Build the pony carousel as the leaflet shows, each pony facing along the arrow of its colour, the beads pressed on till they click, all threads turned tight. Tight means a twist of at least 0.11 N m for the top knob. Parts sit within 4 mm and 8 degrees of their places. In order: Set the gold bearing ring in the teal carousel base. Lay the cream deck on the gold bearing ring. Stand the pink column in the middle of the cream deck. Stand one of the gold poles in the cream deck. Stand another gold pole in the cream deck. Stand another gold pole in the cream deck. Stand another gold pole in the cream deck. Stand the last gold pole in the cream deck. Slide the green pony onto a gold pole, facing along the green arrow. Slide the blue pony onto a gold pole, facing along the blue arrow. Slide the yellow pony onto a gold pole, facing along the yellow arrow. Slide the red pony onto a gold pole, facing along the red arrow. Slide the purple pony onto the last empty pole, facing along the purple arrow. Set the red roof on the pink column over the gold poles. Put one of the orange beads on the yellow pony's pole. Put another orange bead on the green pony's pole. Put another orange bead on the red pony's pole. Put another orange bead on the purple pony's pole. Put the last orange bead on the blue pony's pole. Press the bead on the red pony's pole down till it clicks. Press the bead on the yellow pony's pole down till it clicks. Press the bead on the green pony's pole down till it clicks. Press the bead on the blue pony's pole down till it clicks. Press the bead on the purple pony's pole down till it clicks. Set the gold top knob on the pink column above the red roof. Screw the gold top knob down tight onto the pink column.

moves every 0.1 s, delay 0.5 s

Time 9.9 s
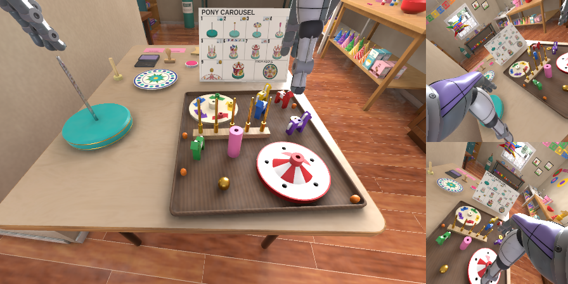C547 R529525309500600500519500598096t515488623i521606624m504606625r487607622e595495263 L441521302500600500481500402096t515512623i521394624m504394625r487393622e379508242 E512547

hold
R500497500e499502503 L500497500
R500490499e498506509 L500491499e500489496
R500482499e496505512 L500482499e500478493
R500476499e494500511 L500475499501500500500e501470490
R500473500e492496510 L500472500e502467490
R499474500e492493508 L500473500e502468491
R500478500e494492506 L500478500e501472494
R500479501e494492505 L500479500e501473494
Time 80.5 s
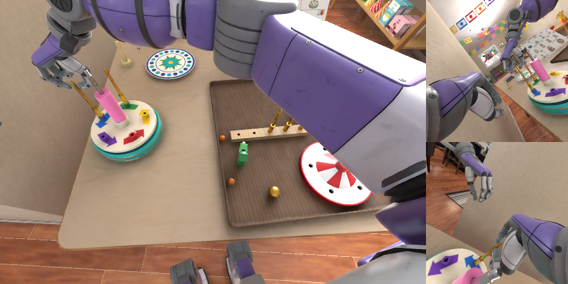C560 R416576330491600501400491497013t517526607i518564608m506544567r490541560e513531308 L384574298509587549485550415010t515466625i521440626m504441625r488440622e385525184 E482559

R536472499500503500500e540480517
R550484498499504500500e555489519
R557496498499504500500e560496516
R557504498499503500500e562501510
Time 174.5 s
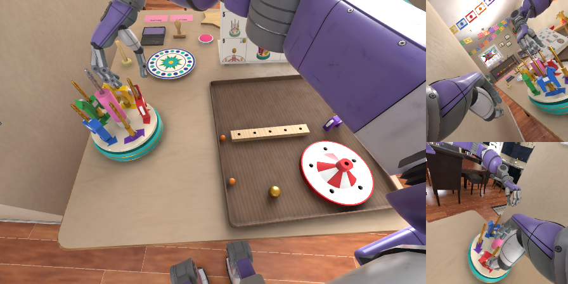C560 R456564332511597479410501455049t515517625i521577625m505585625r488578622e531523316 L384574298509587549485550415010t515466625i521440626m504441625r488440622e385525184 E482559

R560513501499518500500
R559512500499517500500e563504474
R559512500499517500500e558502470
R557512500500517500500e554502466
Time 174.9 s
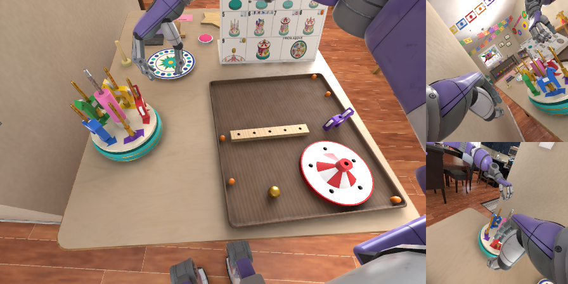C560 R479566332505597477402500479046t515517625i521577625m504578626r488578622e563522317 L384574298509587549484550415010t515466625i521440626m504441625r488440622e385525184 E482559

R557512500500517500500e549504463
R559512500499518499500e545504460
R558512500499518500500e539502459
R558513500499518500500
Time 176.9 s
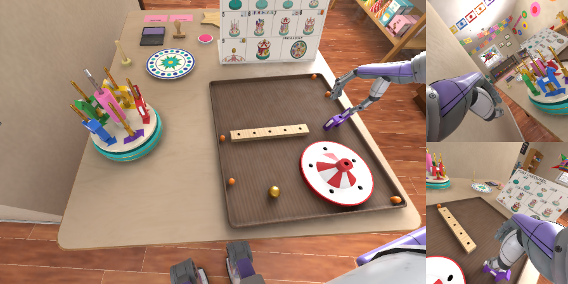C560 R596591334477597487450500587045t515517625i521577625m504577626r488578622e628526249 L384574298509587549485550415010t515466625i521440626m504441625r488440622e385525184 E482559

hold
hold
R500506501t500503500i500497500m500496500r500497500
R500513501t500505500i500495500m500494500r500495500
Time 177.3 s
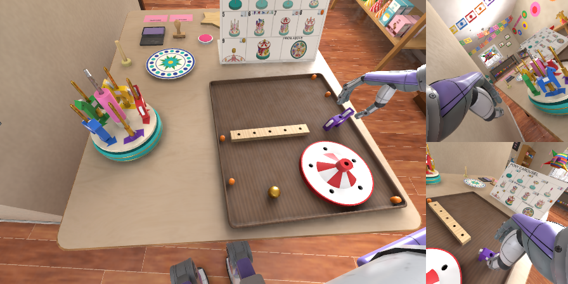C560 R600594334478597488454500589045t515517625i521577625m504577626r488578622e628526249 L384574298509587549485550415010t515466625i521440626m504441625r488440622e385525184 E482559

R499518500i500495500m500494500r500494500
R500519500t500504500i500495500m500494500r500494500
R500519500t500504500i500495500m500494500r500494500
R500516500t500504500i500495500m500494500r500494500
R500511500t500505500i500494500m500494500r500494500
R500507500t500505500i500494500m500494500r500494500
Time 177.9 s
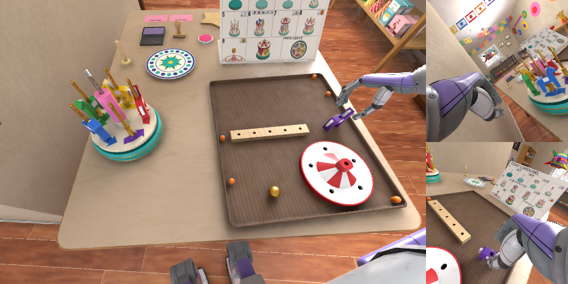C560 R600598334478597488454500589038t515520625i521573625m504573626r488574622e628527251 L384574298509587549485550415010t515466625i521440626m504441625r488440622e385525184 E482559

Rt500505500i500494500m500494500r500494500
R500501500t500505500i500494500m500494500r500494500
Rt500501500i500496500m500499499r500494499
Rt500509497i500496498m500497498r500495499
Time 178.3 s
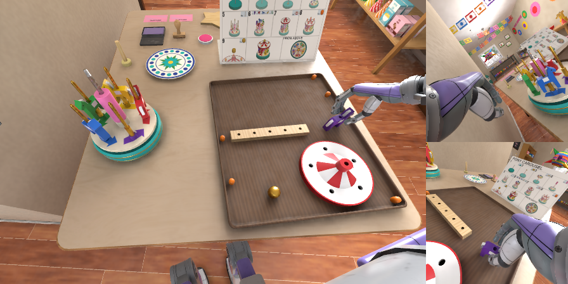C560 R600605334478597488453500589027t515525625i521567626m504565626r488566622e627527253 L384574298509587549485550415010t515466625i521440626m504441625r488440622e385525184 E482559

Rt501518494i500492496m500496497r500497500
R500500500t502524492i500489496m500494498r500498499
R500497500t501522493i499488496m500494498r500497499
R500495500r500496498
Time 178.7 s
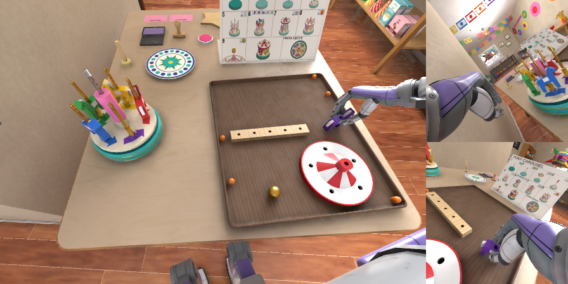C560 R600606334478597488454500589017t515528625i521561626m504560627r488559622e627528254 L384574298509587549485550415010t515466625i521440626m504441625r488440622e385525184 E482559

R500493500i499487495m501493497
R500491500
R500489500
R500488500
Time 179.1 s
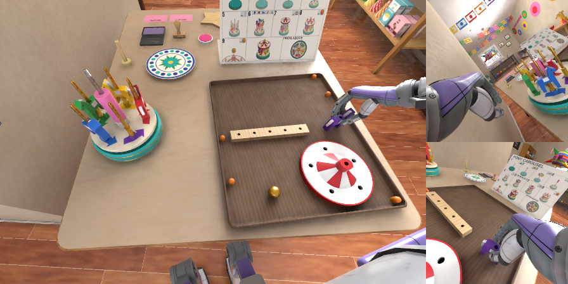C560 R600606334478597488454500589015t516530624i521561625m504559625r487557622e627527254 L384574298509587549485550415010t515466625i521440626m504441625r488440622e385525184 E482559

R500492500
hold
hold
R489497499500499501500
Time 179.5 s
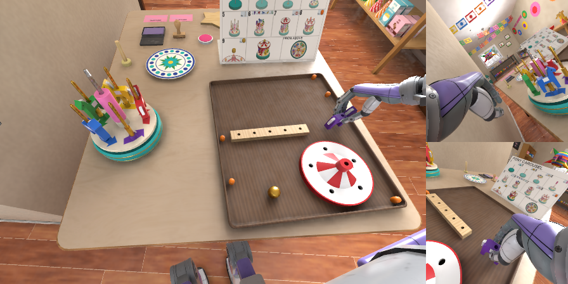C560 R600603334478597488454500589015t516530624i520561625m504559625r487556622e628527252 L384574298509587549485550415010t515466625i521440626m504441625r488440622e385525184 E482559

R476493497500498500500
R464488496500498500500
R456486495500497500500e500497500
R450484494500496500500e500500502
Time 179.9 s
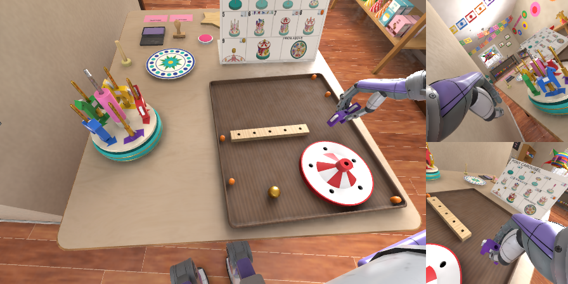C560 R600600334478597488454500589015t516530624i520561625m504559625r487556622e628526251 L384574298509587549485550415010t515466625i521440626m504441625r488440622e385525184 E482559

R448483494500496500500t499521493i500488496m500494498
R448483494500496500500
R447484494500496500500
R448483494500497501500
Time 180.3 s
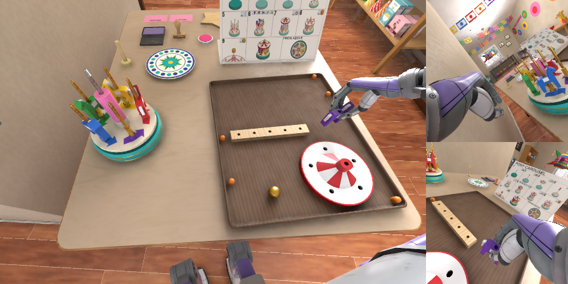C560 R589597333478597488452500587015t516530624i520561625m504559625r487556622e628525251 L384574298509587549485550415010t515466625i521440626m504441625r488440622e385525184 E482559

R448483494500497501500
R447483494500496500500
R446483494500496500500
R447484494500496500500
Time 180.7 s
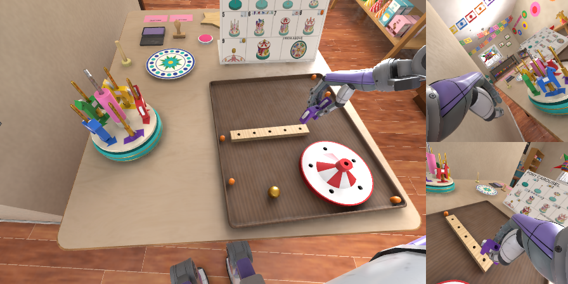C560 R568590330479597487446500584015t516530624i521561625m504559626r487556622e627525255 L384574298509587549485550415010t515466625i521440626m504441625r488440622e385525184 E482559

R448484494500496500500
R449484494500496500500
R447483494500497500500e475500544
R447483494500497500500
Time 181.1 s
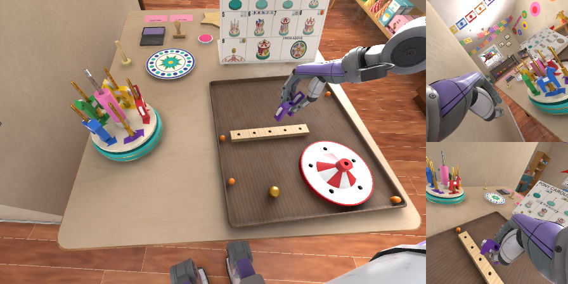C560 R546583327480597486442500581015t516530624i521561625m504559626r487556622e624526266 L384574298509587549485550415010t515466625i521440626m504441625r488440622e385525184 E482559

R447482494500496500500
R448484493500496500500
R449484494501496501500
R447483494501496501500e455492536
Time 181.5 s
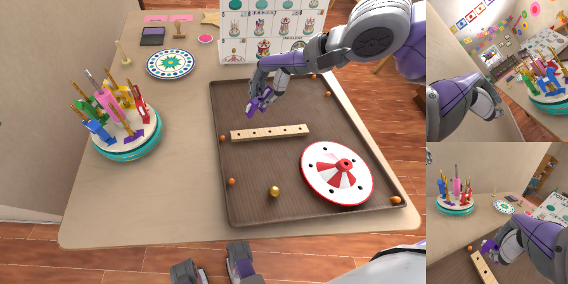C560 R524577324481597485438500578015t516530624i521561625m504559626r487556622e615527283 L384574298509587549485550415010t515466625i521440626m504441625r488440622e385525184 E482559

R447483494500496500500e453489533
R446483493500497500500
R447484493500497500500t498521492r501497499
R448483494501496500500
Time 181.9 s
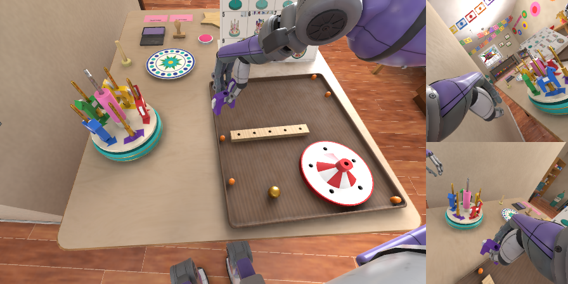C560 R502570321482597484434501575015t516530624i521561625m504559626r487556622e600526300 L384574298509587549485550415010t515466625i521440626m504441625r488440622e385525184 E482559

R449484494500496500500e448487515
R448485494500496500500
R447489493501496501500
R453500494501497501500
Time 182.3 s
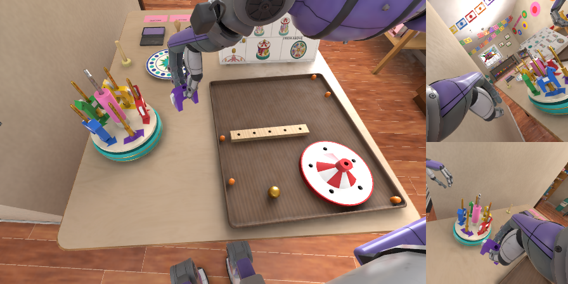C560 R480562318483597483430500571015t516530624i521561625m504559626r487556622e579522312 L384574298509587549485550415010t515466625i521440626m504441625r488440622e385525184 E482559

R461510495500498501500
R478518498500499500500
R492519499e491506500
R499513500
